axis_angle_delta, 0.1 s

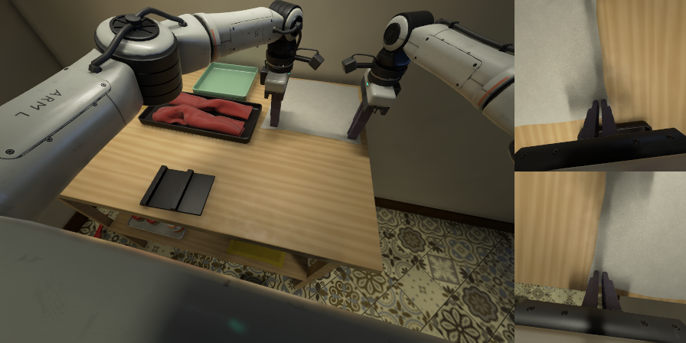R 630 -148 14, 0 0 -100, 100 1 0, 8. L 626 86 14, 0 0 -100, -100 -1 0, 7. Base. Head 14 54. Camera 141 18 423, 56 14 -81, 25 -97 0

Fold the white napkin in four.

right position: 0.0 0.0 -0.1; gripper: 0.9
left position: 0.0 0.0 -0.4; gripper: 0.9
base: 0.0 0.0 0.0
